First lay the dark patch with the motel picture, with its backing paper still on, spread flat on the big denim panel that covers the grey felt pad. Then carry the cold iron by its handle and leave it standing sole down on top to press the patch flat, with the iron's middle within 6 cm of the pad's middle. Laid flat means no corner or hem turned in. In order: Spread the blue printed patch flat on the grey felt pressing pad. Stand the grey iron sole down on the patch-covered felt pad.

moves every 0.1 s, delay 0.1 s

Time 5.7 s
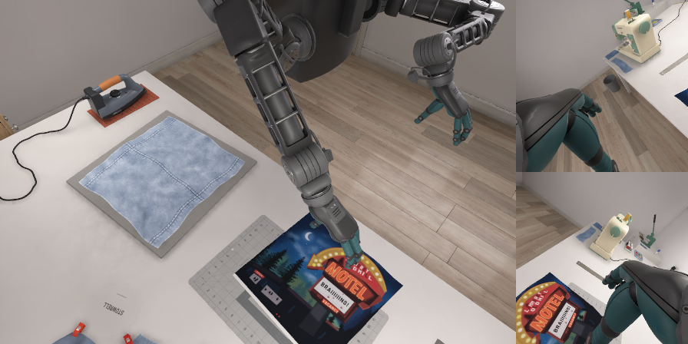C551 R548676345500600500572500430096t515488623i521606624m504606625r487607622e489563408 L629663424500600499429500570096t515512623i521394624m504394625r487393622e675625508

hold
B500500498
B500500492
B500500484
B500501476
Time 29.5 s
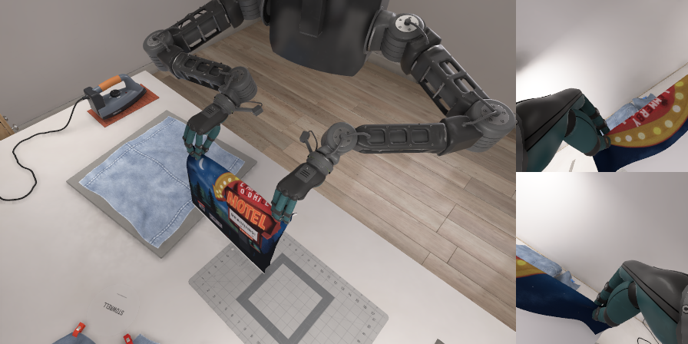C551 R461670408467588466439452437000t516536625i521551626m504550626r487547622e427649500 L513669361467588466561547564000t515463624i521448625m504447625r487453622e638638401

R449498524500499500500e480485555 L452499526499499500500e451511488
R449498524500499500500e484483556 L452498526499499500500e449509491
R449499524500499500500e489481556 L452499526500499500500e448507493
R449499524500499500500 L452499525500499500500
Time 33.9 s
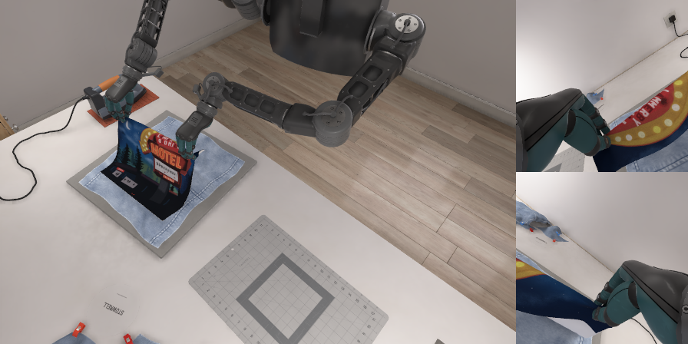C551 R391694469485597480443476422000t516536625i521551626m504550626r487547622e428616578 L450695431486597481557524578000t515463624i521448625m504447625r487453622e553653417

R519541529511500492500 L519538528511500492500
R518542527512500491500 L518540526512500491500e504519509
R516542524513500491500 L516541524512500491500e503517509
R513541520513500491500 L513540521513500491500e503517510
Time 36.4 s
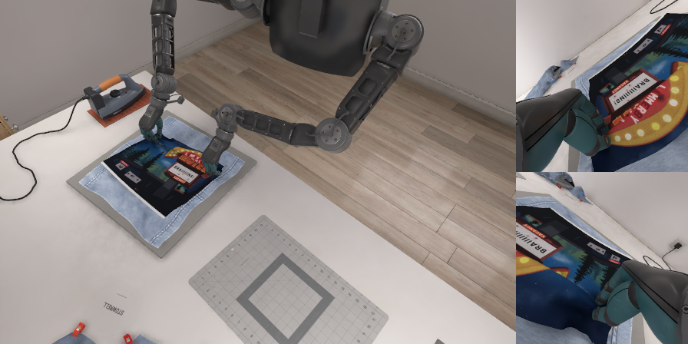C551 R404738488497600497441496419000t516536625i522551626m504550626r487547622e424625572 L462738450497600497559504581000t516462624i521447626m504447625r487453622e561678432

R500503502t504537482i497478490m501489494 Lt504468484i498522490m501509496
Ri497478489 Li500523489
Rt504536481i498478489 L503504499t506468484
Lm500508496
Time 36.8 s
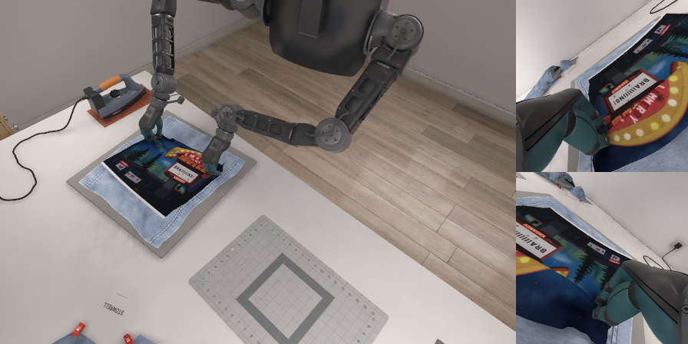C551 R404738488497600497441496419000t517537625i522550626m507550626r487547622e424625572 L462738450497600497559504581000t515461624i520448626m505449624r487453622e561678433

R501503501t502532484i497481491m497491494r500503501 Lt503472486i499520491m500505497r500497501
Rt499510495i500503500m496506499r499513502 L502501500t501493497i500500499m499490501r499488502
R501502502t498480501i500526502m498528501r497533501 L503501501t499522502i501476501m499475502r499471502
R502502503t498467501i500534500m500532501r499535500 L503501502t499535501i500469500m500471501r499465500
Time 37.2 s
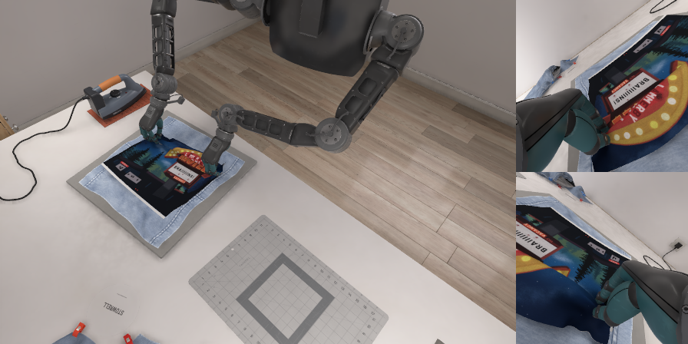C551 R404738488497600497441496419005t516538623i522558627m504559626r486561624e424625572 L462738450498600497559504581006t516461623i521442627m504439625r486440624e561678433

R502501503t499462501i498532498m501525500r501523499 L503501502t499538500i500473499m500473500r501476499
R502500503t499471497i499516497m500515498r503511498 L502500503t500528497i500484498r502489498
R502500503t500482496m500507499r502505499 L502500503t500517497r501494498
R502500502t500494498 L501500503t501502500
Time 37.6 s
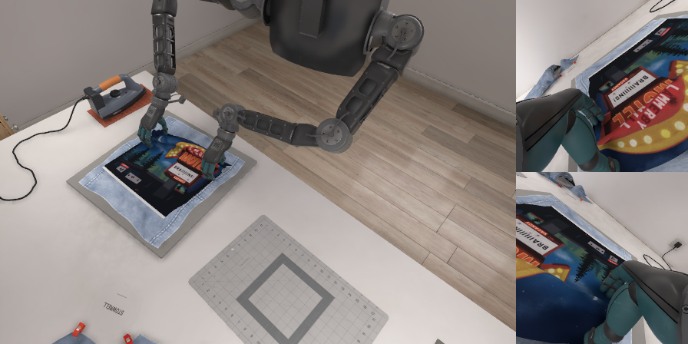C551 R405739490497600497441496419071t515500624i521588625m504585625r487585622e424625572 L463738451498600497559504581071t515500623i521414626m504414625r488416622e561679432

R502501502t500506501 L501500503t500493501
R502502502t500510502i500499501 L502502503t500491502r500499500
R502503502 L502503503
R502503502 L502504502
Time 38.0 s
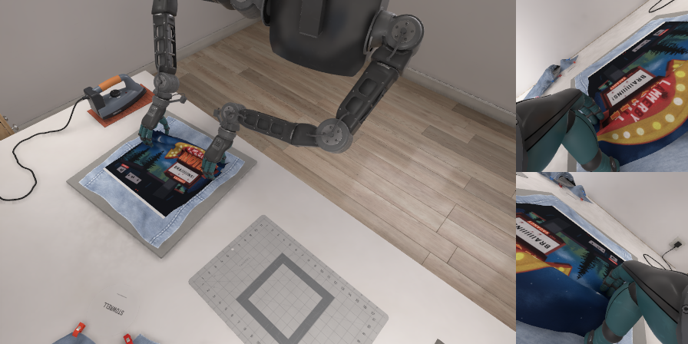C551 R406739491497600497441496419068t515505624i521587626m504587625r488588622e424625572 L464739452498600497559504581067t515495624i521412625m504413625r487412621e562679433

R502503502t500503501i500497500m500499500r500494500 L502504502t500499500
R502503503t500501500i500500499m499500500r499500500 L503504502t500499500
R503504504t500501500i500501500m499500500r500501500 L503504503
R503504504m500501500 L504504503
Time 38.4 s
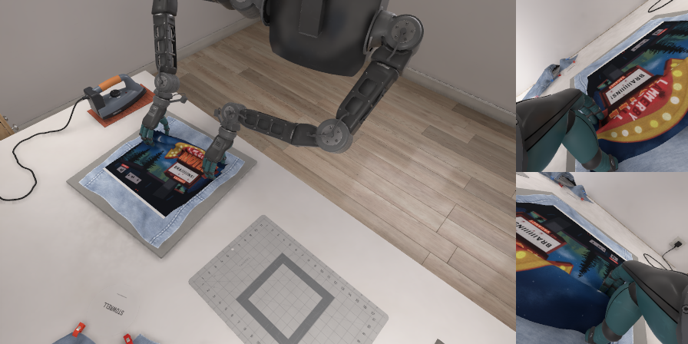C551 R406740491497600497441496419065t515507624i521586625m503587625r487586622e424624573 L464739453498600498559503581065t514492624i521412625m504413625r488412621e562680433

R504503504m501500500 L504504503
R504503505 L505504504
R504503505 L505504504t501504500
R504504505t500496501 L505504504t502505500
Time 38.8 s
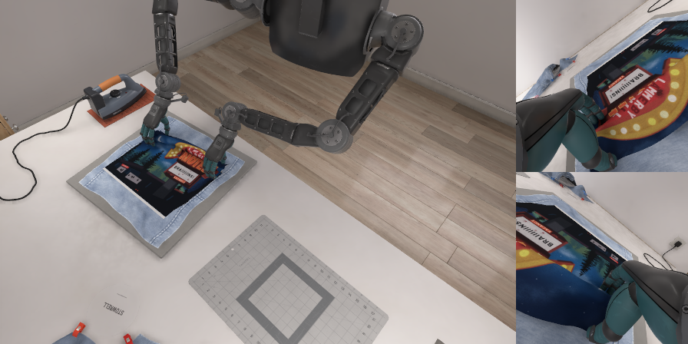C551 R407740492497600497441496419062t515510624i521588626m504587625r488587622e425624573 L465739454498600498559503581062t514489624i521412625m504412625r488412621e562680433

R504504505t500494501 L505504504t502507500
R504504506t500493500 L505504505t501508500
R505504506t500491500 Lt501510500
Rt500489500 L504504505
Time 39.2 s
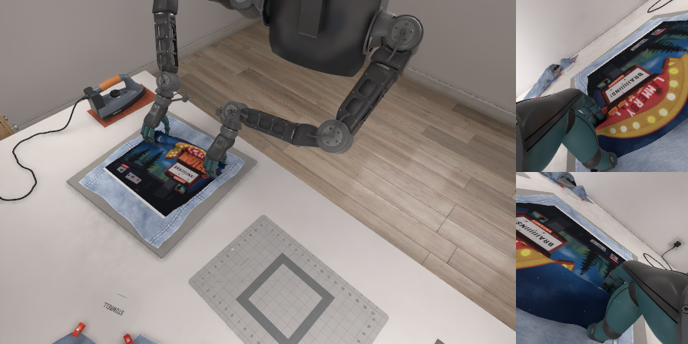C551 R407739493497600497441495419060t515512625i521588626m504587625r488587622e425623573 L466739454498600497559504581061t515489624i521412625m504412625r488412621e562680434

Rt500488499 Lt501512500
Rt501488499
Rt501489499 Lt501513499
R503504504t501490499 Lt501513499
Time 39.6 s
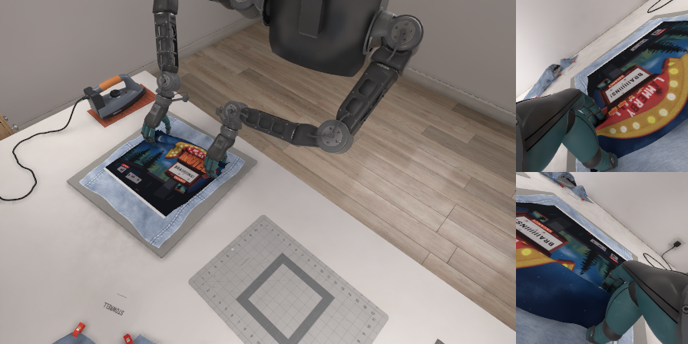C551 R407739493497600497441495419065t515508624i521588626m504587625r488587622e425623573 L466739454498600497559504581063t515491625i521412625m504412625r488412621e562680434

Rt501490499 Lt501513499
hold
R504500504t500490499 L503501504
R504491503 L503492504t500511499e504505504
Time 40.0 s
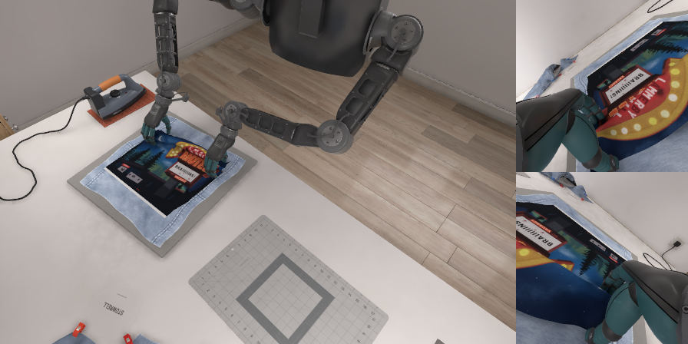C551 R407739493497600497441495419067t515506624i521588626m504587625r488587622e425623573 L466739454498600497559504581066t516494624i521412625m504412625r488412621e562680434

R501480501t500497500 L501481501500501500500t500503499e505505503
R495470495499500500500t500506501 L496472496500502500500t499494500e501498497
R491472488t500508501 L488474490500505500500t499492501e495490491
R485484479500501499500 L480485484500510499500t499493501e490483486
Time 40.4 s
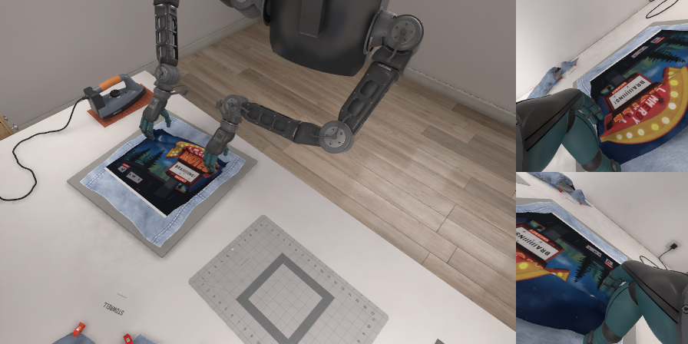C551 R407730493497600496441495419071t515501624i521587626m504587625r488587622e427619576 L465731455498600498561503579072t515499624i521412625m504412625r488412621e564681434

R480495472501501499500 L474496479501513499500e489481487
R478500468501501499500 L471501476501515499500t500498500e490483491
R479505470501501499500 L472505478501514499500e490487496
R480512473501501499500 L474512480501512500500e489491500
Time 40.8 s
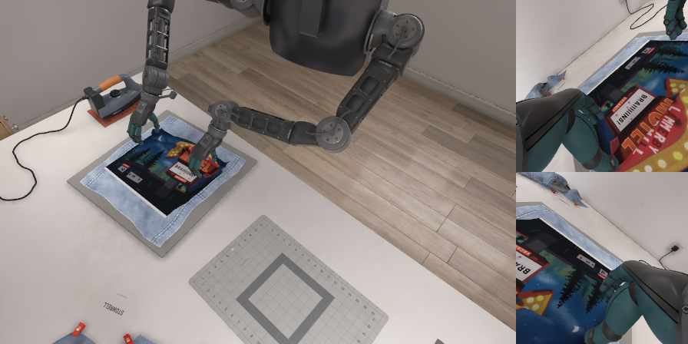C551 R399728481499600498440498420067t515505624i521587626m504587625r488587622e424622572 L454729446499600499575501566066t515494624i521412625m504412625r488412621e559674429

R484517478 L480518482501509500500
R490520485500501500500 L488521488
R495521493 L495520494
R498518498500500500500 L498517498
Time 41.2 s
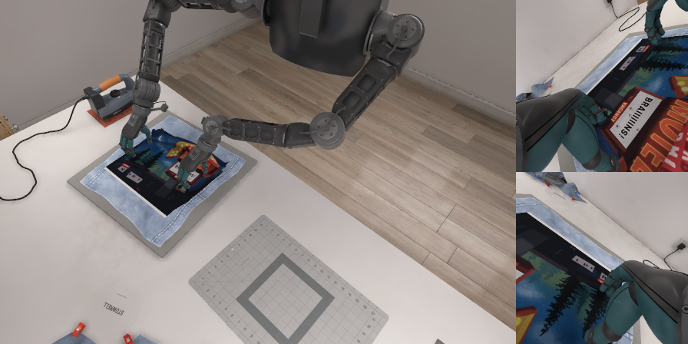C551 R393736473500600499439499421067t515506624i521588626m504587625r488587622e421632565 L447736439500600500581500558066t515494624i521412625m504412625r488412621e555672431

R499512499 L499512499
R499506500
L501505500500500500500
Rt499502500
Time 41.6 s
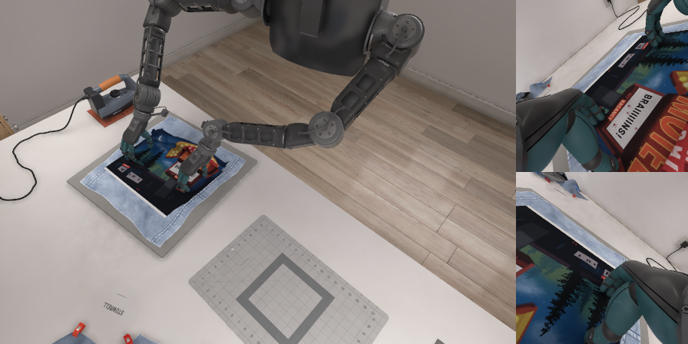C551 R393740472500600499439499421067t516504624i521587626m504586625r488587622e421635562 L446739439499600499581502558065t515495624i521414625m504414625r488412621e554673433

Rt499503500m499501500 Lm500497501
Rm499502500 Li501497500
Lt501498500
Rt499504500 Lm501496501
Rm500502501 Li501496500
Lt501498500
Ri501500499 Lm501495501
Rt499504500 Lt501497501
Li501496501m501495502
Rt499505500
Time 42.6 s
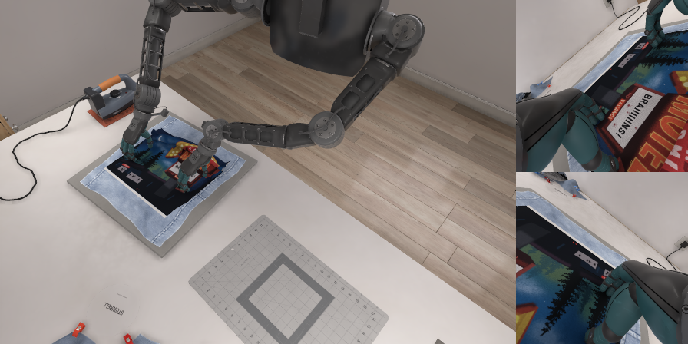C551 R393740472500600499439499421067t515505624i521587625m504587625r488587622e421635562 L446739439499600499581502558066t515494624i521413625m504414625r488412621e554673432

Li500496500m501495501
R499501501 L501504500t500499500m500498501r500503500
R499500501 L501501500t500494500i500501500m500501500r500505500
R499500499 L500500499t500489500i500506500m500504500r500505500
R498500497 L499500497t501486499i499509500m500505499
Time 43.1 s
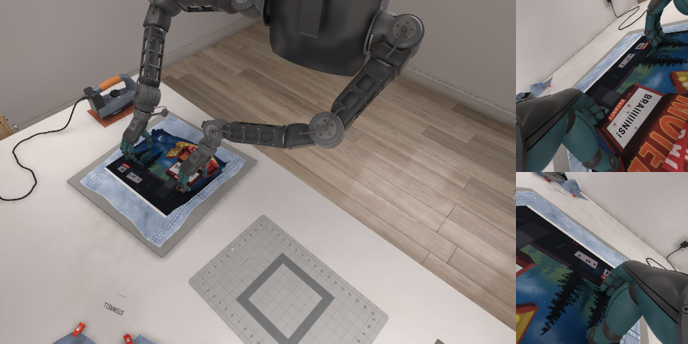C551 R393740472500600499439499421064t514508624i522587625m504588626r488587622e421635562 L446739439499600499581501558061t515490625i521413626m504414625r488417621e554673432

R495500495i499500501 L497500495t501490499m500505499r500503500
R494500493 L496501493i500505499m500506499r500506500
R493500491t501500501 L494501492i500504499m500506500r500508500
R493501490t501499501 L494501491t499500500r500507500
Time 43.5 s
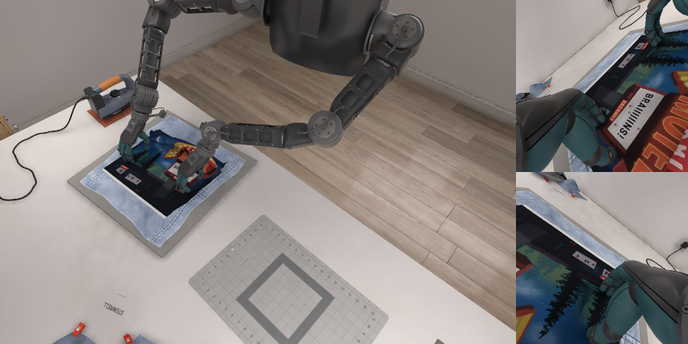C551 R391740470500600499439499421063t514509624i521588626m504588626r488587622e420636561 L445739437499600499581501558045t516481624i521421625m504420624r488421622e554672433

R492501490t501498501 L494501491i500502500m500504500r500505500
R493501490t501499500m500501500 L494501491r500504500
R493501491 L494501492
R494501492t500501499m500501499 L495501493r500502500
